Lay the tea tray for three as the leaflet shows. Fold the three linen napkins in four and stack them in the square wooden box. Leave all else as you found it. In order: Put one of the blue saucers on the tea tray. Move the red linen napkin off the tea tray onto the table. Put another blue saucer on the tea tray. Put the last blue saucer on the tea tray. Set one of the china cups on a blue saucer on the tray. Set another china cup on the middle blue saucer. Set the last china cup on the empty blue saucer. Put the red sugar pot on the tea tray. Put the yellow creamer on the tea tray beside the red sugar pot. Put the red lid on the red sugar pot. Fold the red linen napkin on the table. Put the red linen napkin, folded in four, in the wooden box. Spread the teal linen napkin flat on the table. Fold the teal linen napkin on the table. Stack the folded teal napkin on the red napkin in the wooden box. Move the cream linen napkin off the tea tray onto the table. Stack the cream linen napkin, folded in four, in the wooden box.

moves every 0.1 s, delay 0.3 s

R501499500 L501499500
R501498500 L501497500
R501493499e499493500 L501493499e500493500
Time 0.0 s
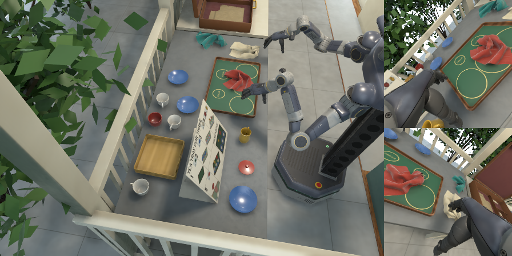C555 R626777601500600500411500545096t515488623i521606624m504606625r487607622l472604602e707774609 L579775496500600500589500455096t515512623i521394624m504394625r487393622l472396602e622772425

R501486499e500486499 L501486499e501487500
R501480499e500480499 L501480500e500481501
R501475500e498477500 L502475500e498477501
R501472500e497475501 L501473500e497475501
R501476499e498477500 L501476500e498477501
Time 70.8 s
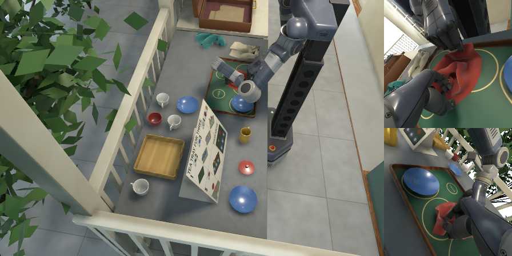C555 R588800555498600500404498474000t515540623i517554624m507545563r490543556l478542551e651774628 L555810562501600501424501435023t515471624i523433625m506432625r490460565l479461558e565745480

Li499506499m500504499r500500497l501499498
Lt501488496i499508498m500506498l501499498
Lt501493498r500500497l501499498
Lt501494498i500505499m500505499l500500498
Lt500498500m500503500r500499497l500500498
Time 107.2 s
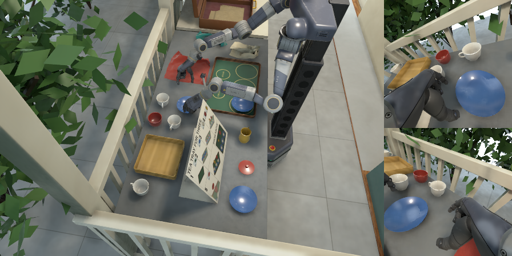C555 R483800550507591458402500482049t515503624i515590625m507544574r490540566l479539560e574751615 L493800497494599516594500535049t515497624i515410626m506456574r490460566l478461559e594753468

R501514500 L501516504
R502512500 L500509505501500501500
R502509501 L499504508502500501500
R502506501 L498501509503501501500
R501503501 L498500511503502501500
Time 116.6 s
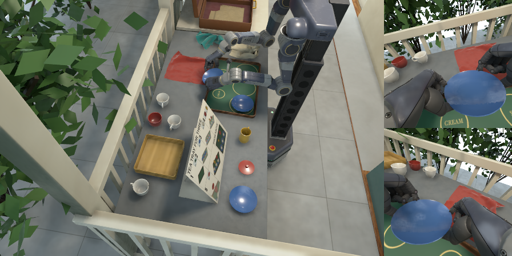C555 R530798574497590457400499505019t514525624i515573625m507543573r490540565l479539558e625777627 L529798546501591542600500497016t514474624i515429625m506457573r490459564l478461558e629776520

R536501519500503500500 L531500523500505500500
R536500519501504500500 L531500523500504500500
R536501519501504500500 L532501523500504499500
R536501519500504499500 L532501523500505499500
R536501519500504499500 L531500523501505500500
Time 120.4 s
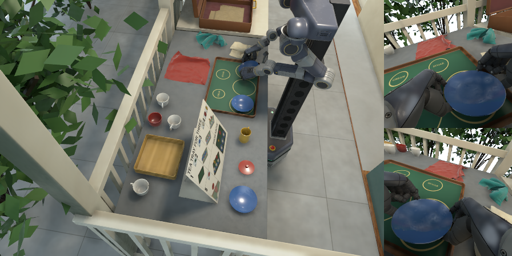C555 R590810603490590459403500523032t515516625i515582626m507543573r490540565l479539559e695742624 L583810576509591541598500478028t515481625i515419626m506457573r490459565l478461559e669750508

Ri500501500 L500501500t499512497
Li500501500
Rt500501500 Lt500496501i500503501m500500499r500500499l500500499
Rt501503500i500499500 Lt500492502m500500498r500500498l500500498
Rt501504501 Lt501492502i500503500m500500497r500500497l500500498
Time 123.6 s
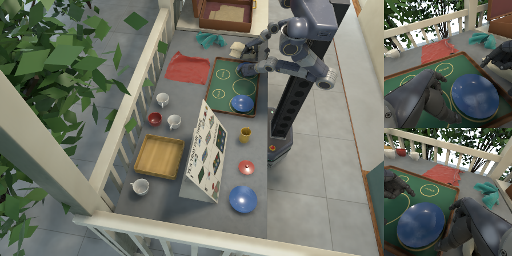C555 R590797608490591459403500523061t515495624i515599625m507543574r490540566l478539560e697737627 L582797571509591541598500479061t515505624i515401626m506457574r490460566l478461560e670747504

L500498499
hold
hold
hold
hold
L499501500
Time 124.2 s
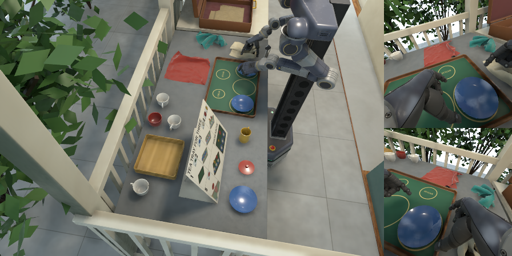C555 R591794610490591459403500522061t515495624i515599625m507543574r490540566l478539560e698735628 L582794570509591541598500478061t515505624i515401626m506457574r490460566l478461560e671747504

L498501499
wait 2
R499500499i500499500 L499500500t500499500
R494499497 L494499498
R486497495i500499500 L487497496t500498500i500502500
R475495491500499500500t500504501i500497501m500500499r500500499l501500499 L476495492t500497501i500503501m500500499r500500499l501500499
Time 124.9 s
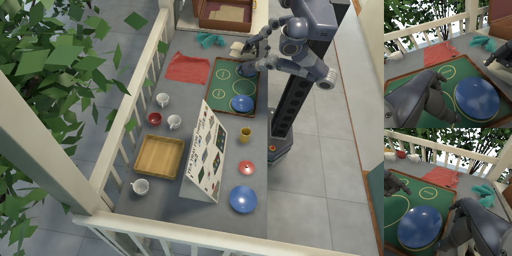C555 R590794609490591459403500522061t515495624i515598625m507543574r490540566l478539560e698736628 L581794569509591541598500478061t515505624i515401626m506457574r490460566l478461560e670747504

R465493487t500503500i500497500m500500501r499500500l501500500 L466493489500499500500t500497500i500502500m499500500r499500500l501500500
R459491485500499499500t500503500i500497500m499500500r500500499 L461491487t500497500i500502500
R456490485500498500500t500501500i500499500m500500499r500500498l500500499 L459491486500499500500m500500499r500500499l500500499
R456491484i500501500m499500500r500500501l500499500 L458491486500498500500t499498500i500502500m501500500r501500500l500501500
R457491484500499500500t500502500i500498500m500500499r500500499l500500499 L459491487t499498500i500501500l500500499
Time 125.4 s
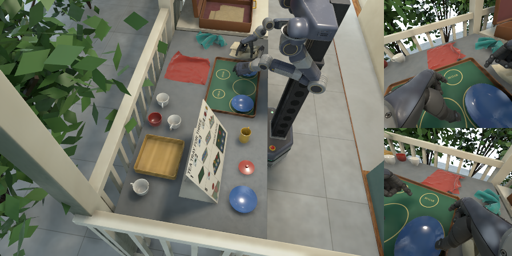C555 R576791604491591458402500521056t515498625i515594626m506543574r490540566l479539559e683756623 L567791565508591541598500479055t515501625i515404626m506457574r490460566l479461560e658760507

R459491485500499500500i500498500m500500501r500500501l500500501 L461491487500499500500t500498500m500500499r500500499l500500499
R462491486500499500500t500503500i500497500 L465492488500499500500t500498500i500502500m500500501r499500501l500500501
R472493490500499500500t500499500i500501500 L474494491t500498500l500500501
R483496494t500501500i500498500m500500499r500501499l500500499 L484496494500499500500i500502500m500500501r500500501
R494498496t500502500m500500501r500500501l501500500 L494497497i500499500
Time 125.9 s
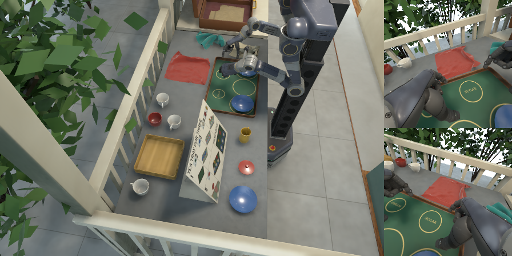C555 R552786596493591458402500519053t515501625i515593626m506543574r490540566l479539559e651774624 L545786558508591542598500481052t515498625i515406626m506457573r490460565l479461559e635774516

R500498499t500502500i500499500m500500499r499500500 Lt500498500i500501500m500500498r500500498l501500499
Rt500502500i500499500m500500498r500500499l500500499 Lt501500500i500499500m500499500r500500499l501500500
Rt499500500i500500499m500501500r500501500l499500500 Lt500498500i500501500m500500499r500500499l500500499
Rt500501500i500498500m500500499r500500499l500500499 Li500501500m500500498r500500499l500500498
Ri500500499m500500502r500500501l500500501 Lr500500498
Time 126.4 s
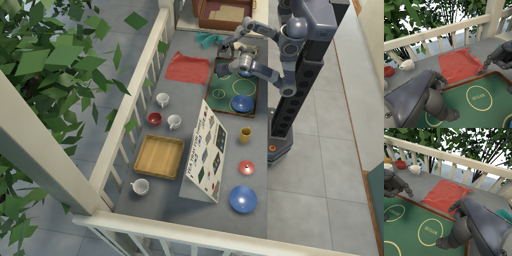C555 R547785595493591458402500518050t516502625i515591626m506543573r490540566l479539559e645776624 L540785557508591542598500482049t515496625i515408626m506456573r490460565l479461559e630775517

Ri500501500 Lt500501500m500500502r500500501l500500501
R502499500i500501500 Lt500499500m500500502r500500501
Lm499500500r500499500l501500500
Lt500499500i500499500m500500501r500500501l500500501
Lt500499500i500501500m500500499r500500499l500500499
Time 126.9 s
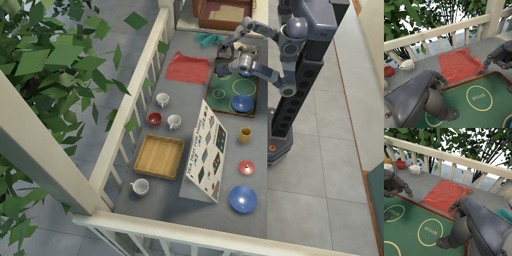C555 R547785595493591458402500518050t516503625i515591625m506544574r490540566l478539560e645776624 L540785557508591542598500482048t515496625i515409626m506457574r490460565l478461559e630775517

Lm500500499r500500499
Lm500500497r500500498l501499498 B498503501
Lt500503500m500500502r500500502l501500501 B493511505
Lr500500502l500500502 B486522510
L503499496 B480532514
Lt500501500 B474541518
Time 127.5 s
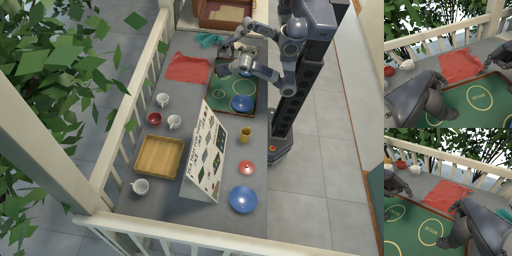C555 R548785593493590458402501518049t516503625i515591625m506544575r490540566l478539560e646776622 L541785555508591541599500483047t515495625i515410626m506457572r490460564l479461558e631775515

R502499496 B470547521
B467550522
B467550522
B469548521
B472544519
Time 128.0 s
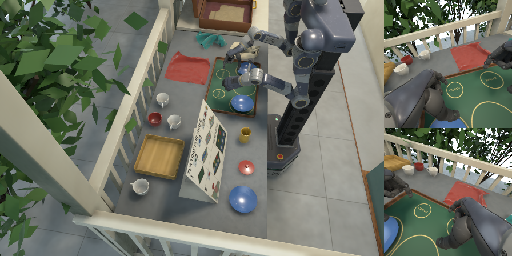C555 R558785560496591458401500511049t516503625i515591625m506544575r490540566l478539560e653776598 L554785522505591542599500490049t515497625i515410626m506456575r490460566l478461560e646775490

B477537516
B483527513
B490516508
L499500504499500500500 B496506503
B501505501
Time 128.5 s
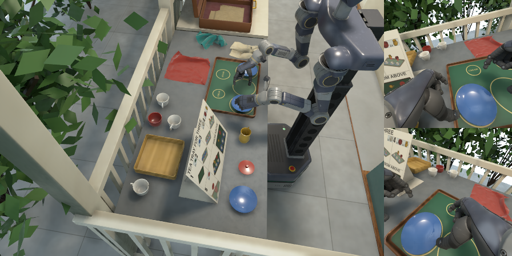C555 R570785529499591458400500503049t516503625i515591625m506544575r490540566l478539560e661776574 L568785490501590543600500497049t515497625i515410626m506456575r490460566l478461560e661775466

B503512502
B505521505
B506529507
B507536509
B509543510
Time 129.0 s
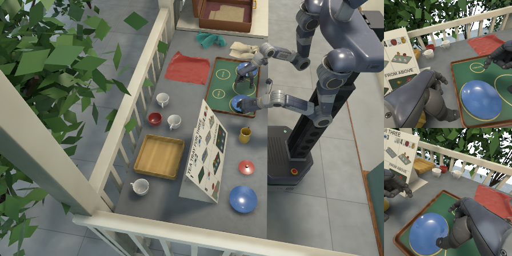C555 R568785522499590457400500502049t516503625i515591625m506544575r490540566l478539560e660776568 L567785484501591542600500498049t515497625i515410626m506456575r490460566l478461560e662775460

B510548511
B511553512
B512558514
B513562515
B513565516
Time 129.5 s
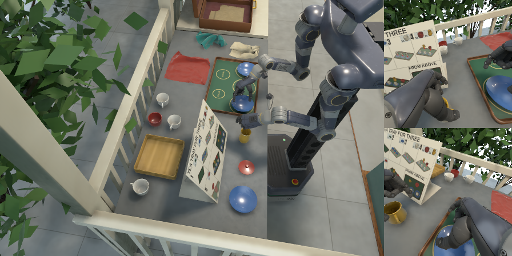C555 R563785495501590457400500499049t516503625i515591625m506544575r490540566l478539560e653776543 L563785457499591542600500502049t515497625i515410626m506456575r490460566l478461560e659775435

B514567516
B514568516
B514567516
B513566516
B513565515
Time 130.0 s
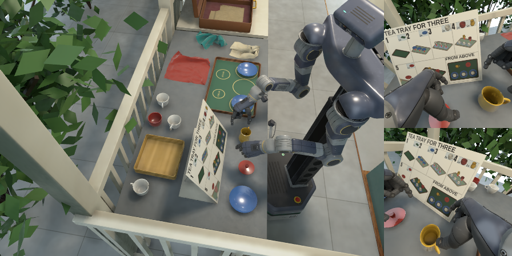C555 R556785448504591458400500492049t516503625i515591625m506544575r490540566l478539560e643776506 L559785410497591542600500509049t515497625i515410626m506456575r490460566l478461560e656775399

B513562515
B512558514
B511553513
B510548511
B509542510
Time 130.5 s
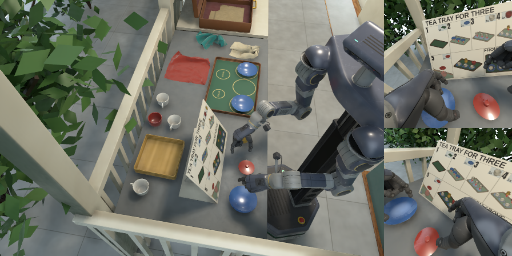C555 R553785408506591458401500486049t516503625i515591625m506544575r490540566l478539560e637776470 L558785370494591542599500514049t515497625i515410626m506456575r490460566l478461560e655775364

B508535509
B506528507
B504521505
B503513503
hold
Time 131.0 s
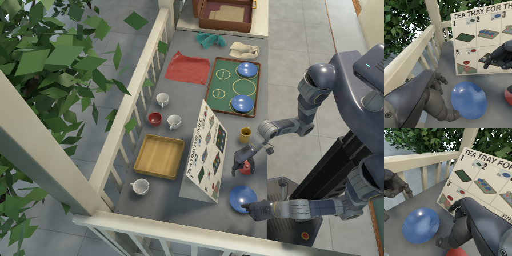C555 R552785385507591459401500483049t516503625i515591625m506544575r490540566l478539560e633776447 L558785347493591542598500518049t515497625i515410626m506456575r490460566l478461560e656775342

hold
hold
hold
hold
hold
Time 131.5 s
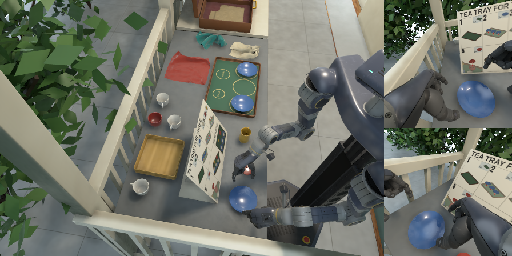C555 R552785382508591458402500483049t516503625i515591625m506544575r490540566l478539560e633776444 L558785345493591541598500518049t515497625i515410626m506456575r490460566l478461560e656775338

R500504500 L501504501
R500510502 L500510503
R500518504 L499518505
R499525504 L498525506
R498530503 L498530507
